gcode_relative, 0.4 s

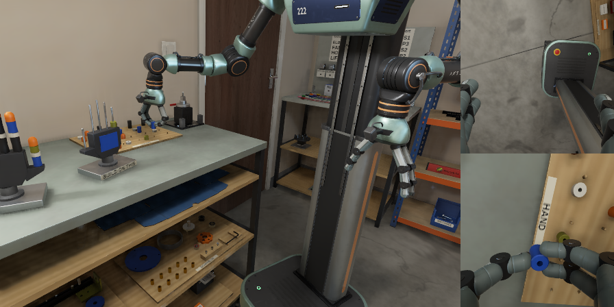R 463 -460 926, 5 -8 -100, 55 -83 9, 7, tips 0 -13 129, 12 11 131, -12 12 131. L 149 261 952, 0 0 -100, 0 -100 0, 126, tips 0 75 145, 12 -74 147, -12 -74 147. Base. Camera 765 585 1226, -50 -79 -36, -85 52 4

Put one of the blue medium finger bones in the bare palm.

T1 G91 G1 X54.1 Y46.7 Z54.4 A0.0 B-0.1 C3.4 S0.0
T2 G91 G1 X0.3 Y0.2 Z-0.1
